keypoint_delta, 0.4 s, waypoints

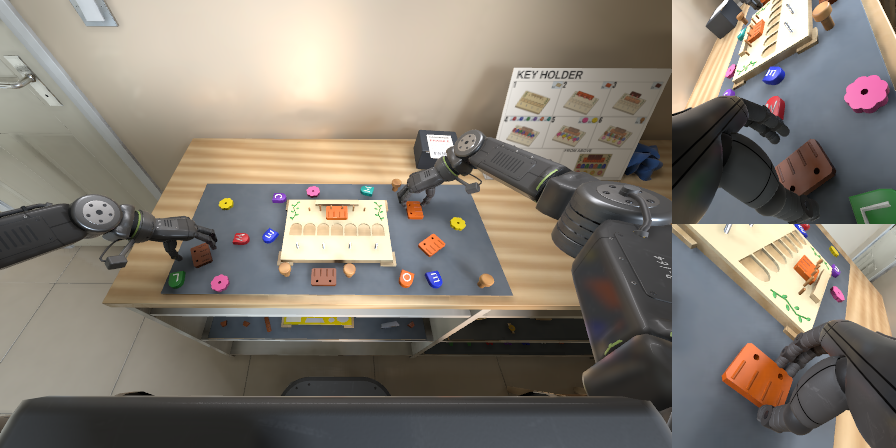R 220 544 464, 0 100 0, -100 0 1, 37, tips 13 16 104, 20 65 105, 5 65 105, -8 34 54, -18 33 49. L -333 524 301, 0 100 0, -88 0 -48, 64, tips 13 -1 104, 20 -77 105, 6 -78 105, -9 -34 55, -18 -32 50. Base. Head 0 54. Camera 566, 0 81 59, 100 0 0

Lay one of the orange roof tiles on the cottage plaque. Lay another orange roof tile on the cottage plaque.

R485468496484501493515500506t502522494i499488498m500487497r500500497l500500499 L500500500495500499503500503t500501500i500500500m499500500r500501498l500500499 B500500500 E501500
